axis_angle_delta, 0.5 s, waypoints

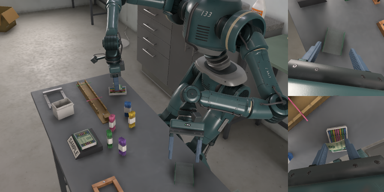R 471 -88 45, -7 2 -100, -33 -95 0, 47. L 468 432 50, 40 50 -77, 81 -59 3, 78. Base. Camera 920 930 734, -42 -71 -56, -87 49 3

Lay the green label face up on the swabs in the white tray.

right position: -0.3 -0.5 -0.6; rotation: -0.05 0.09 -0.99 3.4; gripper: 4.7
left position: 0.0 0.0 0.0
base: 0.0 0.0 0.0
